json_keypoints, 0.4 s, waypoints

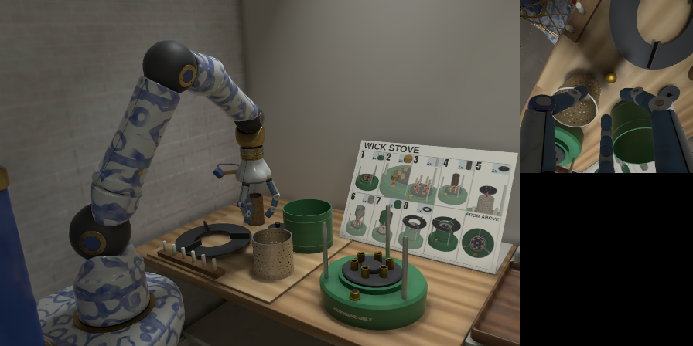R 463 -110 143, -1 0 -100, 100 -5 -1, 52, tips 0 -39 147, 27 15 147, -27 15 147. Base. Camera -467 -661 559, 84 48 -27, 48 -88 -7
{"arm": {"points": [464.3, -110.1, 263.1, 427.5, -108.1, 143.4, 499.1, -111.6, 142.8], "thumb": [0.0, -39.4, 146.9], "index": [26.9, 15.5, 147.0], "middle": [-26.9, 15.4, 147.0]}, "base": [0.0, 0.0, 0.000]}

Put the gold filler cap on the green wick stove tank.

{"arm": {"points": [473.7, -99.9, 187.3, 444.4, -95.6, 67.3, 502.7, -104.7, 67.3], "thumb": [0.0, -30.1, 146.2], "index": [24.4, 14.7, 146.3], "middle": [-24.4, 14.6, 146.3]}, "base": [0.1, -0.2, 0.000]}
